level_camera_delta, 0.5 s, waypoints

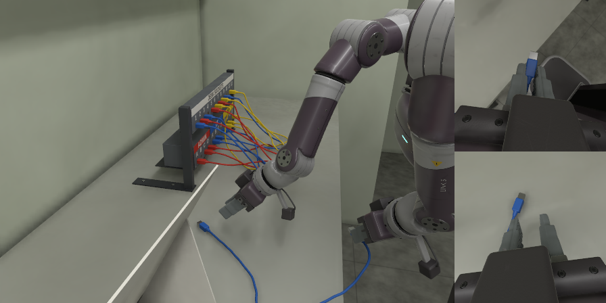R -1 498 758, -63 72 30, 40 -3 91, 28. L 272 468 611, -20 73 65, 96 1 29, 14. Base. Camera 563, 0 41 91, 100 1 0

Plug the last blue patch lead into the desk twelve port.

R491505488498497500500 L500500500500500500487 B500500500
